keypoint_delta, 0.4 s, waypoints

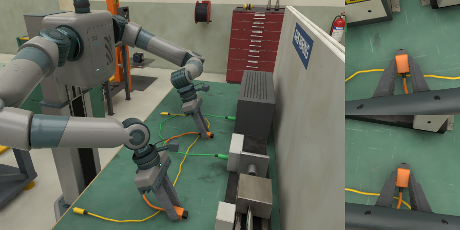R 8 572 525, 40 91 -12, -30 0 -96, 27. L 142 571 944, 41 90 -13, -31 0 -95, 27. Base. Camera 590, 0 46 89, 100 0 0

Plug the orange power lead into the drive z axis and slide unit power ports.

R507438519493501474509501525 L502457502507500526491500475 B500500500
